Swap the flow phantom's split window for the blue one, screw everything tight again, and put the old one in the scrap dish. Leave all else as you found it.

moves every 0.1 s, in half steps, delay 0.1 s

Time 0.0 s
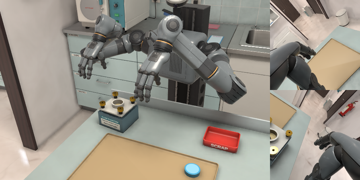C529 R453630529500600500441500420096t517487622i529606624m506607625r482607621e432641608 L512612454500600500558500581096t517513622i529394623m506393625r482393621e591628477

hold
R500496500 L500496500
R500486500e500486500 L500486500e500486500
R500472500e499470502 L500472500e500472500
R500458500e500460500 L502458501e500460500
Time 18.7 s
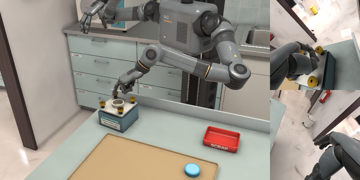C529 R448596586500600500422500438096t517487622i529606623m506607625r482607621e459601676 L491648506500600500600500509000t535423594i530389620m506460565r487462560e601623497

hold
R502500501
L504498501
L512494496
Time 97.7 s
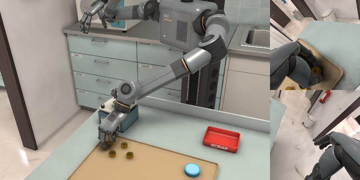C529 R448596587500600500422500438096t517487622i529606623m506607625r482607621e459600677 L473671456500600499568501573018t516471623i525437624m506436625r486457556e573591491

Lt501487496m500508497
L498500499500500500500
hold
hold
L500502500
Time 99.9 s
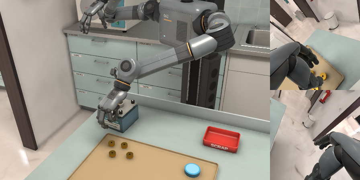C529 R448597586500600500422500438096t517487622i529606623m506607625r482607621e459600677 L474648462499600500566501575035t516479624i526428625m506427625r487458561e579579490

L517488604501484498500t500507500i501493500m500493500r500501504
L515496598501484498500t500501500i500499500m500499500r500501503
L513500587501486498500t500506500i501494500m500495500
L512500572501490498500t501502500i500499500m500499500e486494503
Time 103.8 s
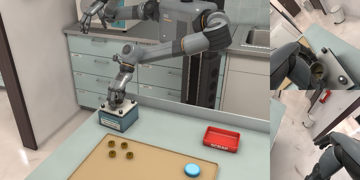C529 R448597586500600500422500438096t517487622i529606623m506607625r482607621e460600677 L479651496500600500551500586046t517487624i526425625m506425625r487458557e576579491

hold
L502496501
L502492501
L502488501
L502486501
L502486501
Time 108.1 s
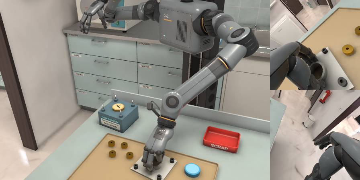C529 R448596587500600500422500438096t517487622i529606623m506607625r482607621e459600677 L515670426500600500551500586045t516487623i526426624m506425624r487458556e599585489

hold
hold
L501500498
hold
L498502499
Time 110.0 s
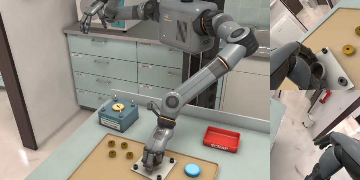C529 R448597586500600500422500438096t517487622i529606623m506607625r482607621e459600677 L515670425500600500551500586045t517487624i526425625m506425624r486457556e599585489

L501508503500498500500t500501500i500499500m500499500
L501504503500502500500t501502500i500498500m500498500
L501486503t501502500i500497500m500498500
L497464507500502500500t501500500i500499500
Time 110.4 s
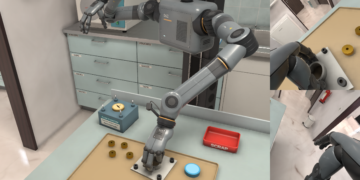C529 R448597587500600500422500438096t517487622i529606623m506607625r482607621e459600677 L515670426500600500551500586049t517489624i526424625m506423625r486457556e599585489

L483448532t500505500i501493500m500493500r500501502
L469444561t499502500i500495500m500495500r500501505
L459444581t499507500i501490500m500491500r500501505
L454444589t499502500i500497500m500497500r500501505e499476502
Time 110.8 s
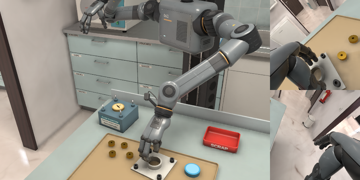C529 R448596586500600500422500438096t517487622i529606623m506607625r482607621e459600677 L511661433500600500551501586057t518492624i527418625m506418625r487458558e602581489

L454446594t500507500i501493500m500493500r500501505e488472502
L453446596t500503500i500496500m500496500r500501505e487478501
L453450596m500496500e478484500
L450458599t500499500
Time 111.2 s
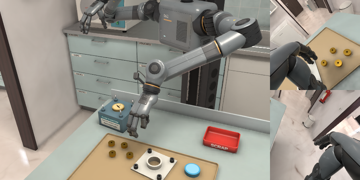C529 R448597586500600500422500438096t517487622i529606623m506607625r482607621e459600677 L501649453499600499551501586070t517497624i527411625m506411625r487459565e601576489

L447476602
L447490602
L451498597501500498500t500497500i500501500m500502500
L456500588t500500499i500500499m500500499e443502503
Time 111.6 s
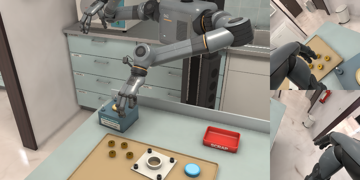C529 R448597586500600500422500438096t517487622i529606623m506607625r482607621e459600677 L489643477500600500551500586070t517497624i527410625m506410625r487460567e589576489

L463500578t500495500i500502500m500503500r500500499e451498504
L468498565t500501500i500499500m500499500r500501500
L476500551
L482500536i500499500r500500501
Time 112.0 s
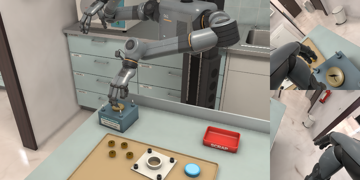C529 R448597587500600500422500438096t517487622i529606623m506607625r482607621e459600677 L481643493500600500551500586067t517495624i527411625m506411625r487460566e579577490

L490500520
hold
hold
hold
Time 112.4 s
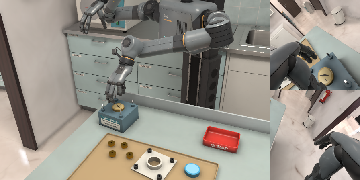C529 R448597586500600500422500438096t517487622i529606623m506607625r482607621e459600677 L479643497500600500551500586069t517496624i527410625m506410625r487460567e577577491

hold
hold
L501502498
hold
hold
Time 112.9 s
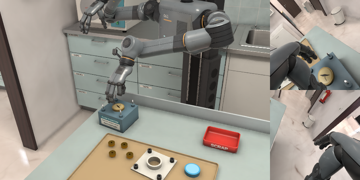C529 R448597586500600500422500438096t517487622i529606623m506607625r482607621e459600677 L479643496500600500551500586069t517496624i527410625m506410624r487460567e577577490

hold
L500516500
L500534500
L500546500
L500546500
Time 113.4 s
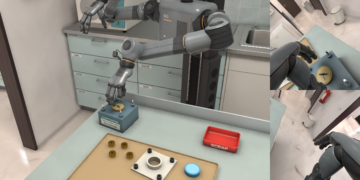C529 R448597587500600500422500438096t517487622i529606623m506607625r482607621e459600677 L479647496500600500551500586069t517496624i527410625m506410624r487460567e577579490

L500538500e494510500
L500526500t500498500i500503500m500503500
L499514502t500493500i499508500m500508500
Lt500489500i499512500m500512500
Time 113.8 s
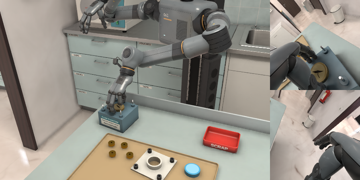C529 R448596586500600500422500438096t517487622i529606623m506607625r482607621e460599678 L479655496500600500551500586069t517496624i527411625m506410625r487460567e575582490

Lt500490500i499512500m500512500
Lt500490500i500505500m500505500
Lt500502500m500505500
Lt500498500i500502500m500501500r500500499
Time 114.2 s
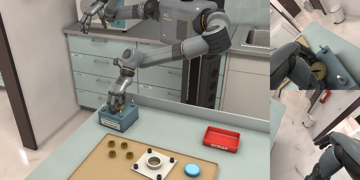C529 R448597587500600500422500438096t517487622i529606623m506607625r482607621e460599678 L479655496500600500551500586050t517488624i526422625m506422625r487460567e575582490

Lt500493499i500505499m500504499r500500497
Lt501484498i499508499m500506499
Lr500500497
Lt501483498i499509499m500509499r500500497
L501502498500498500500i499510499m500509498r500500497
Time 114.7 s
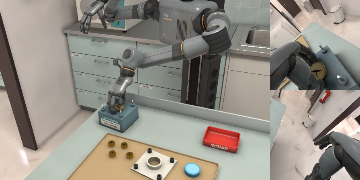C529 R448597587500600500422500438096t517487622i529606623m506607625r482607621e460599678 L479655496500600500551500586047t517486624i526423625m506423624r487460564e575582490

Lr500500497
Lr500500497
hold
L502502501501502498500r500499497
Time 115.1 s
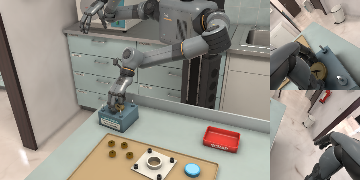C529 R448597587500600500422500438096t517487622i529606623m506607625r482607621e460599678 L479655496500600500550501586047t516487624i526424625m506423624r487460560e575582490

L502500501
L502486501
L503466499t502483498r500499499
L513440494500496500500
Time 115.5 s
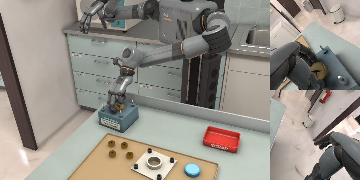C529 R447597586500600500422500438096t517487622i529606623m506607625r482607621e460599678 L479654496501600500551500586047t516487624i526424625m506423624r487459558e575582490

L528428490500488500500
L563450476500474500500
L596480463500460500500e569478495
L614500457500454500500e578480499
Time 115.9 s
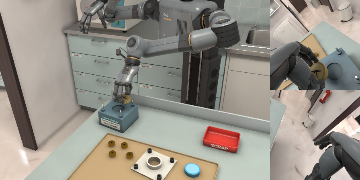C529 R448597587500600500422500438096t517487622i529606623m506607625r482607621e460599678 L489642493500600500539500592047t517487624i526424625m506423624r487458557e582576489

L617504454500454500500
L615508455501454498500
L616516458501452498500
L614520457499452497500
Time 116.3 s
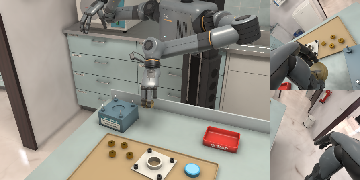C529 R448596586500600500422500438096t517487622i529606623m506607625r482607621e459600677 L514643483499600500505500600047t517487624i526424625m506423624r487458557e600573490

L614522457499452497500
L614524457501454498500
L617524456501454498500
L615522455501454498500
